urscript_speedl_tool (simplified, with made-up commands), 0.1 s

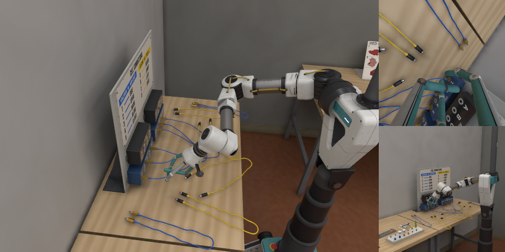R -53 929 846, -55 83 8, -82 -56 12, 35, tips 0 41 169, 13 8 200, -14 7 199. Base. Camera 1052, 2 61 79, 100 -3 0

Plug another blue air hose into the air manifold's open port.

speedl(in_tool([0.013, -0.002, -0.003, -0.01, -0.02, -0.01]), a=5)
rq_move(204)
set_thumb([0.000, 0.000, 0.000])
set_index([0.000, 0.000, 0.000])
set_middle([0.000, 0.000, 0.000])
set_base([0.000, 0.010, 0.00])
